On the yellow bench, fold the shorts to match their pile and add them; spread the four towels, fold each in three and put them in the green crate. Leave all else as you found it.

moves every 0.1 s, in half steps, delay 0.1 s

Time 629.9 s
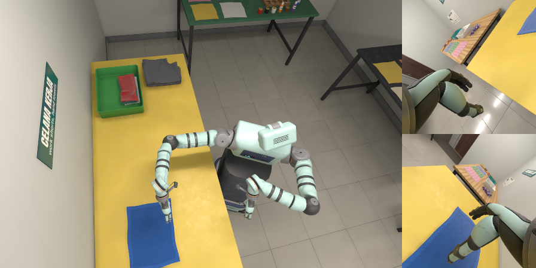C560 R485831313500600500524500403081t513490603i518589604m503589605e483807405 L591831317500600500498500600043t512489605i518432605m503433605e661787317

Re503456506 Le500506498
Re504468501 Le500506498
hold
hold
R502496502
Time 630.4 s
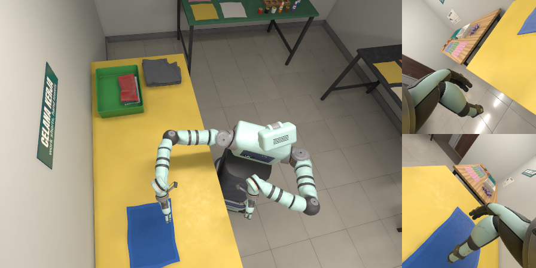C560 R485831313500600500524500403081t513490603i518589604m503589605e484797408 L591831317500600500498500600043t512489605i518432605m503433605e661787317

hold
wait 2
R501512496
R502530486
R502548475
R501562469500502500500
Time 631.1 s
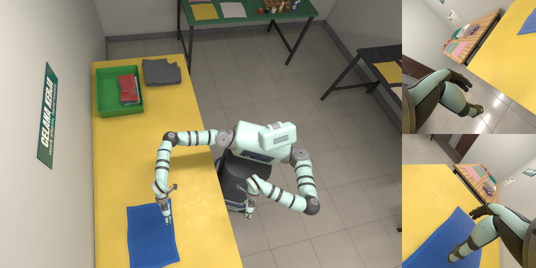C560 R484836311500600500524500403081t513490603i518589604m503589605e484799406 L591831317500600500498500600043t512489605i518432605m503433605e661787317

R501566467498502500500
R501566467
R501568469e508536464
R503568471498502500500
R502568475
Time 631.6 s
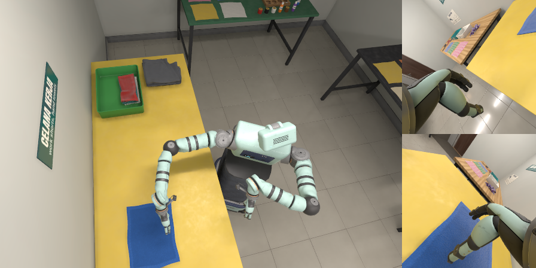C560 R484856301501600499523499403081t513490603i518589604m503589605e485808397 L591831317500600500498500600043t512489605i518432605m503433605e661787317

R501572480
R502572486498502500500
R501570494
R502556498
R502540498500500502500
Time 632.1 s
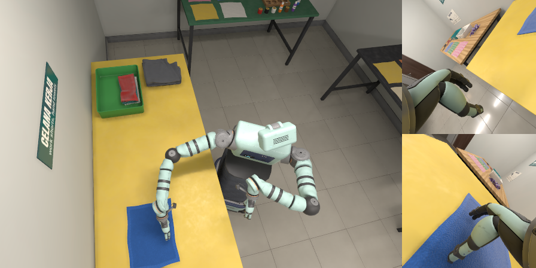C560 R484877297501600498522498402081t513490603i518589604m503589605e487820391 L591831317500600500498500600043t512489605i518432605m503433605e661787317

R502518500
hold
hold
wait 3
R504496499
hold
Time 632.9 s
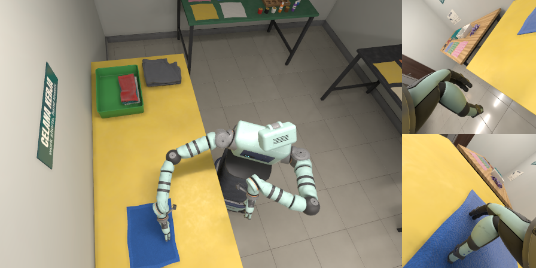C560 R484881296500600499522499402081t513490603i518589604m503589605e489823390 L591831317500600500498500600043t512489605i518432605m503433605e661787317

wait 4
R502498502
hold
hold
hold
R502498502
Rm501501500
hold
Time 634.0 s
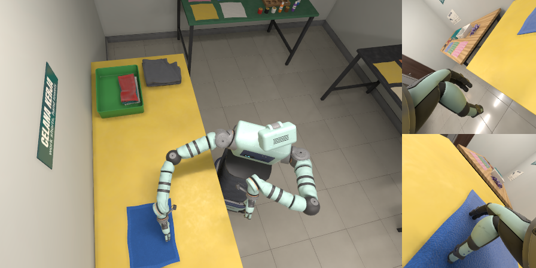C560 R484881296500600499522499402081t513490603i518589604m504590605e489823390 L591831317500600500498500600043t512489605i518432605m503433605e661787317

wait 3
R509498505
R517498505
R530498507500502500500
R540498511
R545498513500502500500
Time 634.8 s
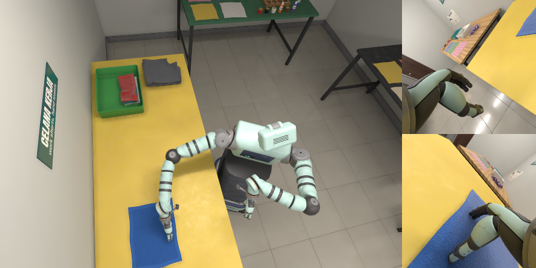C560 R488881297500600498521498402081t512490603i518589604m504590605e488823391 L591831317500600500498500600043t512489605i518432605m503433605e661787317

R546500510500504500500
R547500512t501499500
R547498512500502500500
R546500510500502498500m500499500
R546500510500502498500t502500500
